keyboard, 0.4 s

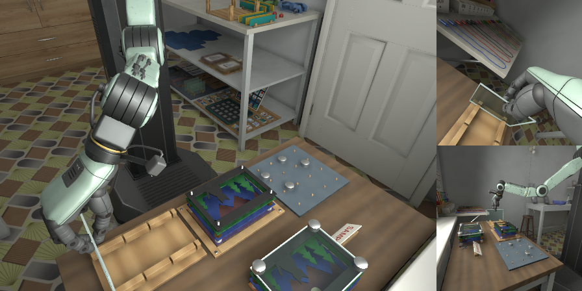R -223 448 306, 0 100 0, -81 -1 -59, 0, tips 19 46 148, 30 63 149, 7 63 150, -13 50 69. Base. Camera 1304, 0 61 79, 100 -1 0

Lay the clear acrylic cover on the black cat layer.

> r7 ring 0 1 -2
